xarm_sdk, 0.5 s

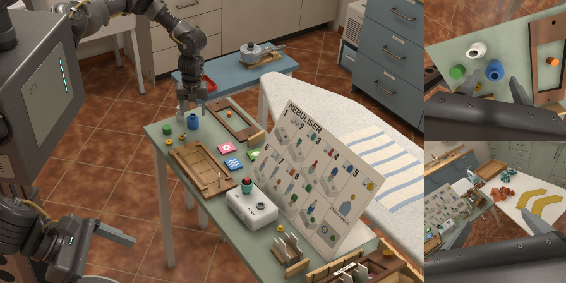R 449 -424 471, 81 15 -56, 16 -99 -2, 110. L 348 558 70, 0 0 -100, 97 23 0, 64. Camera 705 -917 1213, -14 75 -65, 98 18 -1
right.set_servo_cartesian([448.9, -423.9, 470.6, -177.5, -55.9, 7.2])
right.set_gripper_position(850)
left.set_servo_cartesian([347.6, 558.5, 69.6, -180.0, 0.0, 103.1])
left.set_gripper_position(498)

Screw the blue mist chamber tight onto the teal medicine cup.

right.set_servo_cartesian([449.0, -423.6, 470.7, -177.5, -55.9, 7.1])
left.set_servo_cartesian([346.8, 558.4, 24.9, -180.1, 0.0, 103.1])
